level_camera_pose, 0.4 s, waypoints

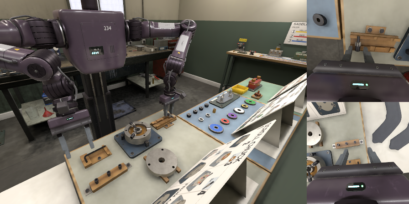R -233 372 338, 27 88 -38, -81 0 -58, 60. L 93 477 714, 0 100 0, -78 0 -63, 34. Base. Camera 1375, 1 49 87, 100 -1 0
R442593335527588462419500442060 L523619429500600500422500437034 B500500500

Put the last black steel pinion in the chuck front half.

L523619429500600500422500437000
